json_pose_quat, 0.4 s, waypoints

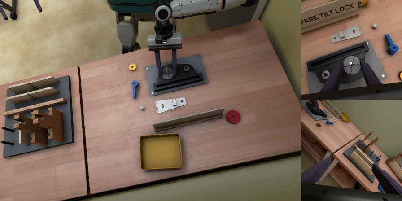R 333 -396 236, 71 44 -54, 69 -60 42, 128. L 458 227 50, 46 7 -88, 16 -99 0, 50. Base. Camera 867 347 867, -31 -19 -93, -17 97 -14
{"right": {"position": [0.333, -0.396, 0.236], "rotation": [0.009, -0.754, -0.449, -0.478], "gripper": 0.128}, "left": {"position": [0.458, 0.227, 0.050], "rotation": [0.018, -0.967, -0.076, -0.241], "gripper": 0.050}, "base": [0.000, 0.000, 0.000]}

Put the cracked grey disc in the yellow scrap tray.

{"left": {"position": [0.467, 0.228, 0.137], "rotation": [0.019, -0.967, -0.074, -0.243], "gripper": 0.041}}
